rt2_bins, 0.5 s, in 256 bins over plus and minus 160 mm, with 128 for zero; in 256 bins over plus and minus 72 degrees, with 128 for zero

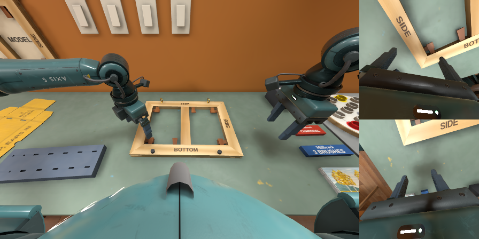R 341 -298 938, -1 0 -100, 100 -3 -1, 60. L 388 151 881, 0 -1 -100, -66 -76 1, 110. Base. Head 0 47. Camera 109 0 1218, 68 0 -73, 0 -100 0

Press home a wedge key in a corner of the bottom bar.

0 128 128 128 128 128 128 115 103 109 116 128 128 65 0 128 128 128 128 128
